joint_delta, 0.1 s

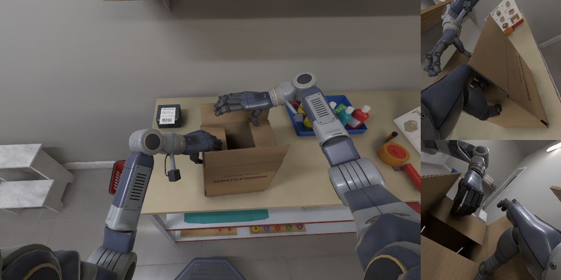R joints 25 57 -45 46 102 -89 -91, 567 -83 315, 1 49 -87, -11 87 48, 96, tips 15 -37 105, 21 130 107, 4 131 108, -12 130 105, -31 125 83. L joints 9 13 -20 99 45 -76 -52, 457 10 256, 16 -23 -96, -38 88 -27, 49, tips 15 -16 124, 21 -80 126, 4 -80 125, -12 -75 122, -28 -77 109. Torso joints 821. Base. Head 1 53. Camera 108 -1 824, 60 1 -80, 1 -100 0

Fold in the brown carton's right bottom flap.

R491494475524457531517500t501501501m500499499r499501500l500501500 L500500500497500500501498t500499500i500500500m500502500r500499500l500499500 B500500500
